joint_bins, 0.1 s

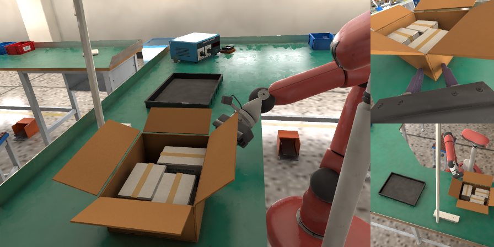R joints -88 -26 -26 127 41 27 -60, 211 382 43, -1 88 -47, 100 1 0, 45. Torso joints 187. Camera -290 742 475, 76 -44 -47, -53 -84 -7

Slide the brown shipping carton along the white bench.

123 134 125 124 132 128 125 102 128
